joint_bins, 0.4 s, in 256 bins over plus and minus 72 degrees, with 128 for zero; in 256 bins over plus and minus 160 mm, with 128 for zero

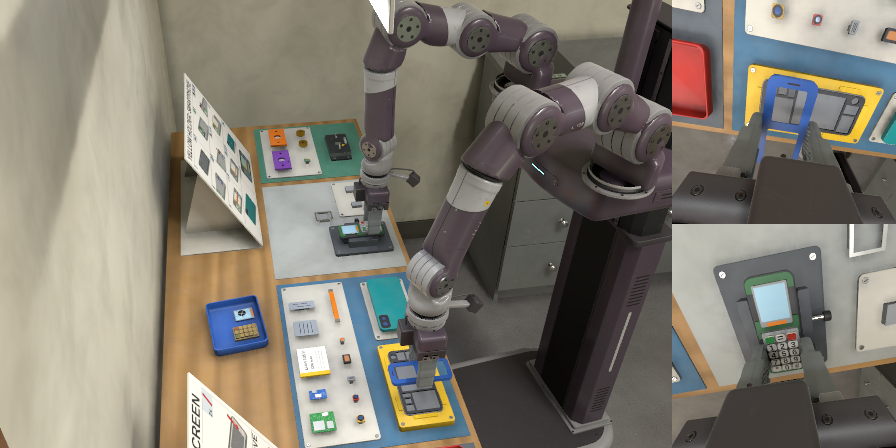R joints -4 72 -9 118 57 -2 -47, 406 -174 47, 2 -3 -100, -12 -99 3, 36. L joints 17 54 21 79 0 26 -25, 486 318 99, 0 0 -100, -14 -99 0, 46. Torso joints 829. Base. Camera 882 1092 1070, -23 -76 -61, -96 29 1

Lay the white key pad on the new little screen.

128 127 130 127 126 130 130 91 128 128 128 128 128 128 128 98 128 128 128 128
